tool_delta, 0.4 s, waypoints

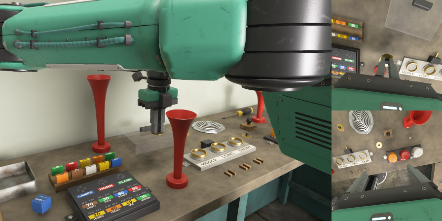R 409 118 976, 0 100 0, 83 0 56, 110. L -14 293 744, 0 100 0, 79 1 61, 11. Base. Camera 412, 1 30 95, 100 -4 0

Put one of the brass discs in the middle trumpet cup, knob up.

R500500500 L447611533500500501489 B500500500
